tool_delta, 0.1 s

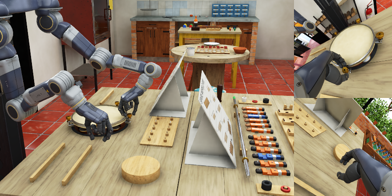R -181 522 1074, 0 100 0, 100 0 -9, 31, tips 15 24 125, 23 70 125, 6 70 125, -10 40 66, -21 39 60. L -91 583 1452, 0 100 1, 98 0 20, 26, tips 15 -26 124, 24 -67 126, 6 -67 125, -10 -41 58, -22 -41 53. Base. Camera 654, 0 33 94, 100 1 0

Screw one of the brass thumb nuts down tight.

R500500500t500500500i500500500m500500500r500500500l500500500 L501499500501500444501t500501500i500499500r500501505l500501503 B500500500
